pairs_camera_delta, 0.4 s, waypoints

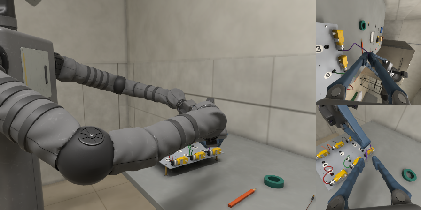R 198 138 814, 26 40 88, 96 -15 -22, 26. L 202 104 872, 49 54 -69, 10 -82 -57, 1. Camera 402, 0 -99 -17

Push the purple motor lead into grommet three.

R: position x=-6 y=-3 z=-21 rotation rx=-0.2 ry=+0.5 rz=+0.1 | L: position x=+0 y=+0 z=+0 rotation rx=+0.0 ry=+0.0 rz=-0.1 grip=-1
